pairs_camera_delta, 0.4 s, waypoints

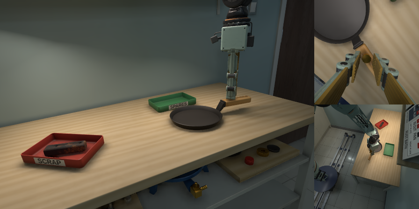R 296 -52 731, 8 94 34, 45 -34 83, 33. Camera 1115, -8 -94 -34

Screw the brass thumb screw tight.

position x=+1 y=+2 z=+0 rotation rx=-0.4 ry=-4.2 rz=-1.6
